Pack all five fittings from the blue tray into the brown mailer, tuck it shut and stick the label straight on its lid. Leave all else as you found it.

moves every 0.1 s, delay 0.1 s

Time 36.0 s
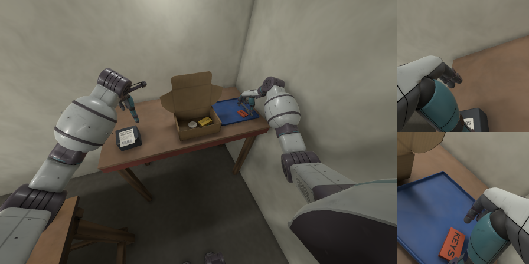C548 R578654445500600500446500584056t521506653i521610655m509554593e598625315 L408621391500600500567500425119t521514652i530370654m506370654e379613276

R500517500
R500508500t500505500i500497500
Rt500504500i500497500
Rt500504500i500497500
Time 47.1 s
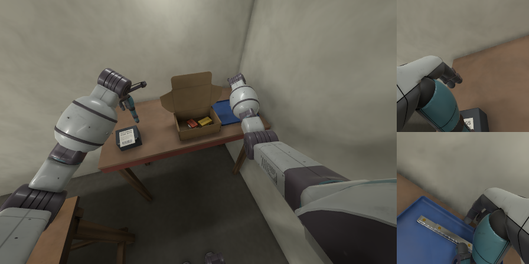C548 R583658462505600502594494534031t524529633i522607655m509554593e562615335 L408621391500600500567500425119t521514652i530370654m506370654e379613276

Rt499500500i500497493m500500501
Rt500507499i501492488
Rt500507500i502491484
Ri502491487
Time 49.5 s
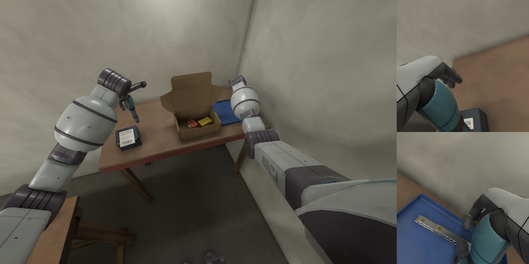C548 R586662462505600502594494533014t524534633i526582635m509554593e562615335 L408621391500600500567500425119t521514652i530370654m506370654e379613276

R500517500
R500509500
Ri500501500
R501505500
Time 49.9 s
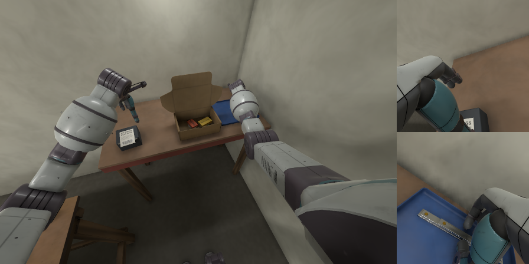C548 R586667463506600503594493534014t524534633i526581635m509554593e562615336 L408621391500600500567500425119t521514652i530370654m506370654e379613277

hold
hold
Rt500502500i500499500
Rt500505500i500496500
R501503500
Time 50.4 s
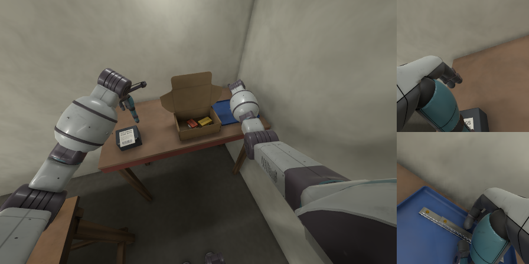C548 R586668462506600503594494534013t524535633i526581635m509554593e562615335 L408621391500600500567500425119t521514652i530370654m506370654e379613276

Ri500496500
Ri500496501
Ri500496501
Rt500501501i500495501
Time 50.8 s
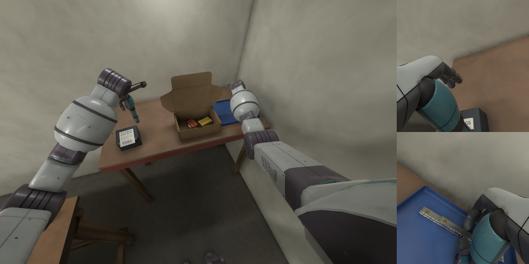C548 R586668462505600503594494534006t524539633i526576635m509554593e562615335 L408621391500600500567500425119t521514652i530370654m506370654e379613276

Rt500503501i500498500
Ri500501500
Rt500500499i500498499
Rt501505497i502492496m500500497
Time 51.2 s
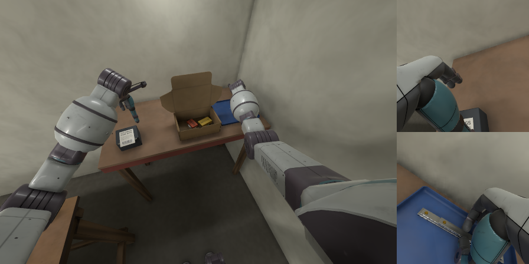C548 R586668463505600503594494534003t524541633i527574636m509554593e562615335 L408621391500600500567500425119t521514652i530370654m506370654e379613276

Rt502511495i503486493m500499496
Rt502515493i503484491
Ri503484492m500500496
Rt502516493m500500496
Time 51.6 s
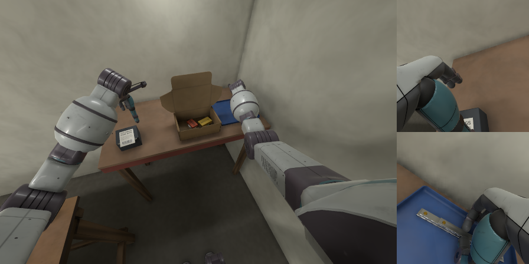C548 R586668462505600503594494533003t524540633i527573635m509554590e562615335 L408621391500600500567500425119t521514652i530370654m506370654e379613276

Rm500500496
Rm500500496
hold
R499501500m500500496
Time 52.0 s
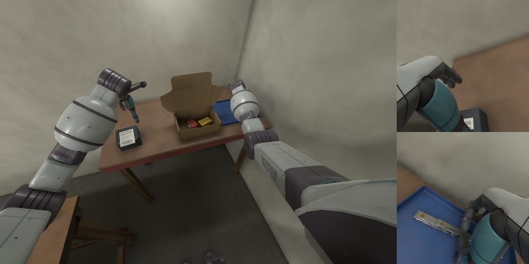C548 R586668462505600503594494533002t525540633i531572635m509554584e562615335 L408621391500600500567500425119t521514652i530370654m506370654e379613276

R499496500
R500490501t501516492m500500496
R500484501
R500481500
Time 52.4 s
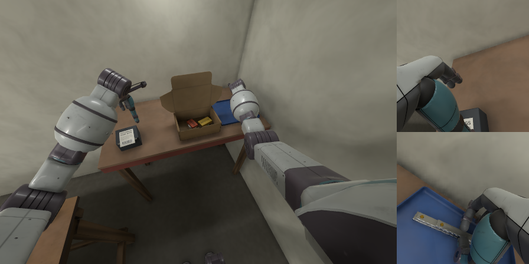C548 R586666462505600502594494533002t525541633i531572636m509554581e562615335 L408621391500600500567500425119t521514652i530370654m506370654e379613276

R499481499t502516492i499485491m500502499
R498483499
R498489500
hold
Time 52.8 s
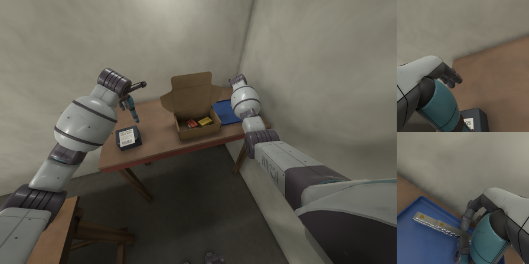C548 R586658462505600503594494534003t525541633i532572636m509556579e563615335 L408621391500600500567500425119t521514652i530370654m506370654e379613276

hold
hold
R486486488499490501500
R471473476498480501500e510532473
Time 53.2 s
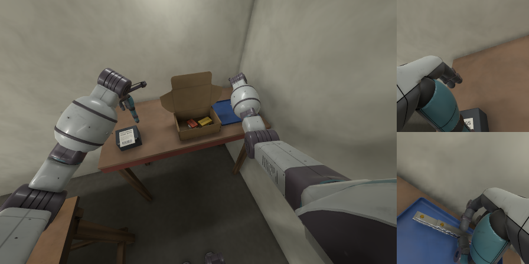C548 R585657462505600502594494534003t525541633i532572636m509556579e562614335 L408621391500600500567500425119t521514652i530370654m506370654e379613276

R464469465498476501500
R464469459499476502500
R464474455500477503500
R464477453500478504500t504516491
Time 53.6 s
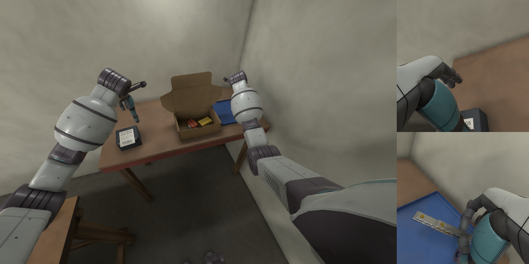C548 R572645449503600502579496562003t525541634i532572636m509556579e567629322 L408621391500600500567500425119t521514652i530370654m506370654e379613276

R460482456500478504500e508524470
R454486460500477503500e505519475
R447491467499477502500e499514481
R443494474499477501500
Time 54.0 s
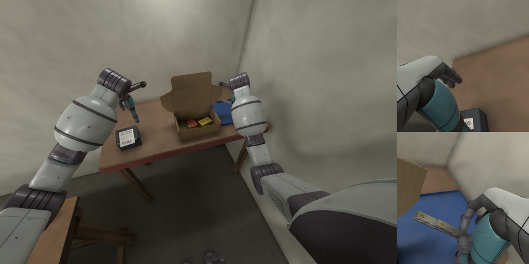C548 R554637430498600505554497584003t525541633i532572636m509556579e570640308 L408621391500600500567500425119t521514652i530370654m506370654e379613276

R439499480499477500500
R438504484499478500500
R437506487500479499500
R437508489501479499500
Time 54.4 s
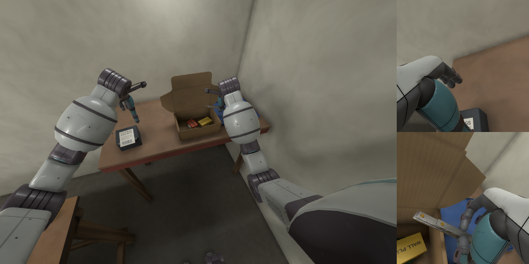C548 R526636420498600504520497598003t525541633i532572636m509556579e565644304 L408621391500600500567500425119t521514652i530370654m506370654e379613276

R438513490501479499500
R440520491500480499500
R452532493500484500500
R469544495501489501500e500509486
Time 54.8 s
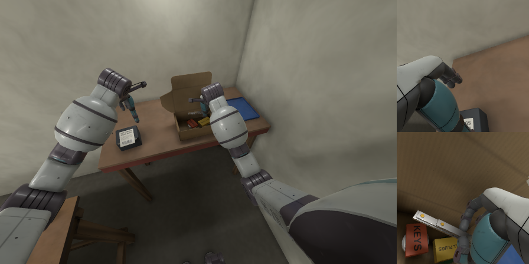C548 R503641416500600505494495600003t525541633i532572636m509556579e560645303 L408621391500600500567500425119t521514652i530370654m506370654e379613276

R485543497501494501500t505517491i498484490
R495531499t505515492
R499517500t502507497i498492496
Rt499500500i499500500
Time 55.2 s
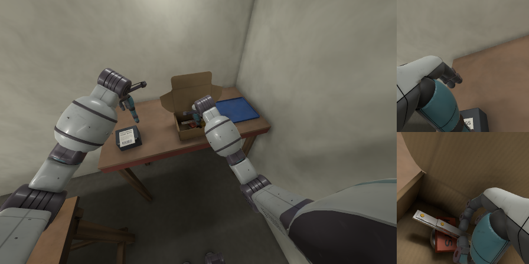C548 R494657415499600505483494598003t526541634i534572636m509556579e560648297 L408621391500600500567500425119t521514652i530370654m506370654e379613276

Ri499501500
Rt500499500
Rt500498500i500502500
Rt500497500i500504500m500499502
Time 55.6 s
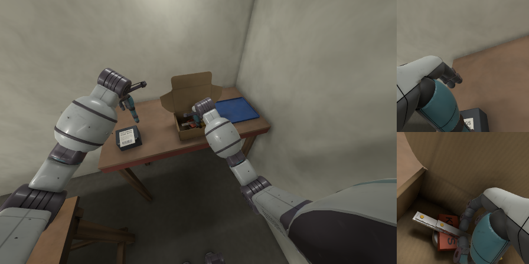C548 R494659415498600506483494598004t525540634i533573636m509556579e560649297 L408621391500600500567500425119t521514652i530370654m506370654e379613276

Rt500494500i499507500m500499504
Rt499492500i497510500m500500507
Rt499494500i496508499m500500507
Rt499498500i495505499m500500507
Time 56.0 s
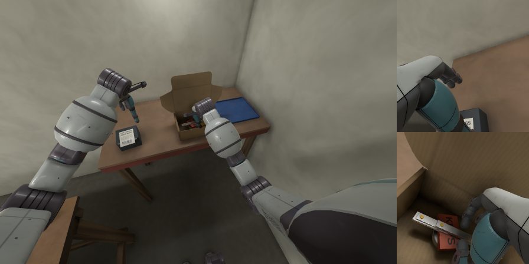C548 R494659415498600506483494598015t525533634i531581636m509555584e560649297 L408621391500600500567500425119t521514652i530370654m506370654e379613276

Rm500499506
Ri497500500m500499505
hold
Rm500500502
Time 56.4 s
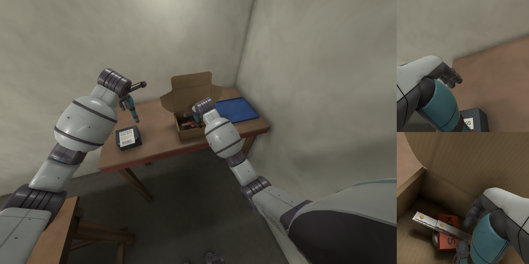C548 R494659415498600506483494598016t524533634i526584635m509554591e560649297 L408621391500600500567500425119t521514652i530370654m506370654e379613276

hold
hold
R501477500
R503454498499500500500
R510444494498498499500
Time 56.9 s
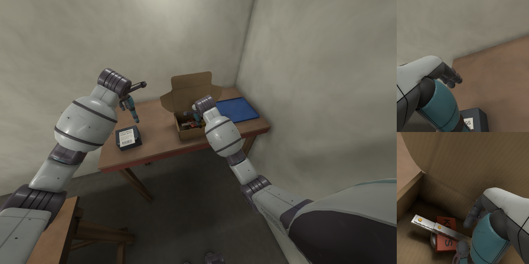C548 R494653414498600506483494598016t524533634i525584635m509554593e560648297 L408621391500600500567500425119t521514652i530370654m506370654e379613276

R519450488496496498500
R526453486496493499500
R528457486497490500500
R519474491498493500500
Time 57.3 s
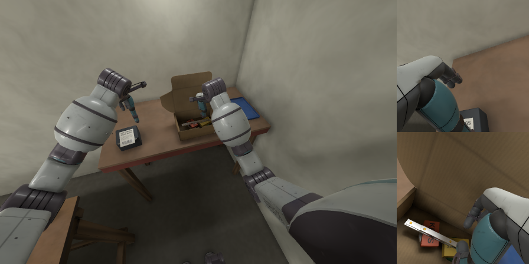C548 R503632409499600502476498597016t524533634i525584635m509554593e564643305 L408621391500600500567500425119t521514652i530370654m506370654e379613276

R507490497
hold
hold
hold
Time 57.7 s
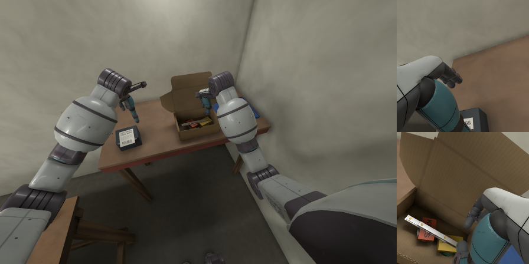C548 R506627408499600501471499596016t524533634i525584635m509554593e567641307 L408621391500600500567500425119t521514652i530370654m506370654e379613276

hold
hold
R501500499
hold
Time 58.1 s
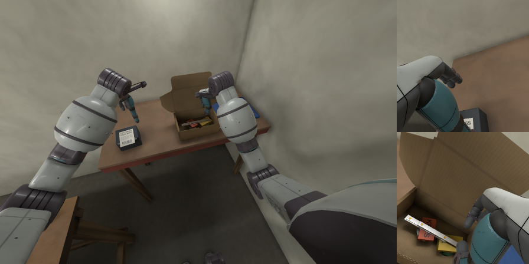C548 R506627408499600501471499596016t524533634i525584635m509554593e567641307 L408621391500600500567500425119t521514652i530370654m506370654e379613276

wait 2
Rt500499501i500502502m500500501
Rt500492510i499511512m499501514
Rt501479518i500528519m498515539
Rt501466518i502537515m497550556
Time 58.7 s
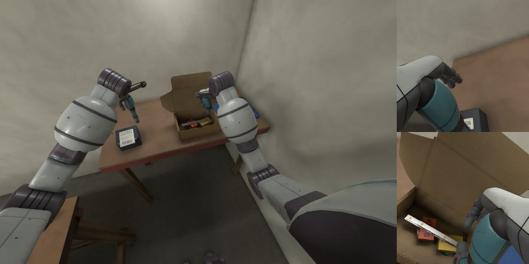C548 R506627408499600500472499596019t524531636i525587639m508554596e567641307 L408621391500600500567500425119t521514652i530370654m506370654e379613276

Rt498464509i505532506m498566547
Rt498475502i505516501m499555523
Rt497488499i503507499m500534504
Rt498494498i501502499m500516499
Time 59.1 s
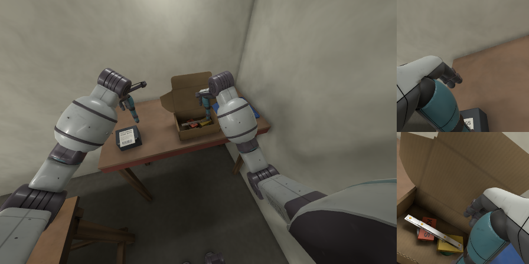C548 R506627408499600500472499596109t523492653i529627654m506615655e567641307 L408621391500600500567500425119t521514652i530370654m506370654e379613276

Rt499498499
hold
Rt500499500
hold
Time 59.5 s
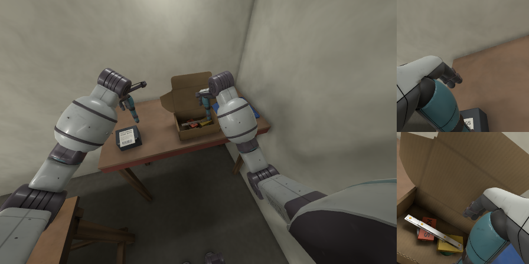C548 R506627408499600500472499596119t522487652i529624655m506630654e567641307 L408621391500600500567500425119t521514652i530370654m506370654e379613276

hold
hold
R503496501501499500500i500504499m500499500 L502498501501501501500
R514479503506494503500t500504501i500500499m500495500 L514487509507509504500t500497501i500503501m500504500
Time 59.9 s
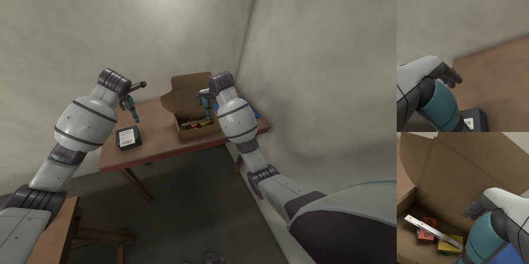C548 R507627408500600501471499596119t522486652i529625655m506630654e568641307 L408621391500600501566501425119t521514652i530370654m506370654e379613276

R526460505512489507500t500507501i500496499m500492500 L528476517514518506500t500493501i500507501m500507500
R534451505516486510500t500510501i500492500m500490500 L535470520517522507500t500490501i500510501m500510500
R537451507517484511500t500510501i500491500m500489501 L535472520518522506500t500489500i500511500m500511500
R535453513517484512500t500506500i500495500m500494500 L532473521519522505500t500495500i500504500m500501500e493499493
